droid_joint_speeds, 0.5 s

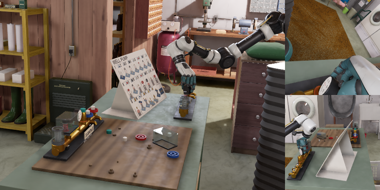R joints 36 33 74 67 -111 -79, 468 -403 989, 0 0 -100, 10 99 0, 32, tips 15 15 124, 15 80 126, 7 44 74, -10 41 66, -21 39 59. Torso joints 446. Base. Camera 1891 808 1482, -65 -71 -28, -75 66 4

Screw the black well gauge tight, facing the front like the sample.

[-0.28, 0.15, 0.37, 0.08, 0.41, 0.61, 0.85, 0.001, 0.020, -0.003, 0.002, -0.028, -0.005, 0.000, 0.000, -0.002, 0.000, 0.000, -0.003, 0.000, 0.000, 0.000, 0.000, 0.000, 0.000, 0.000]
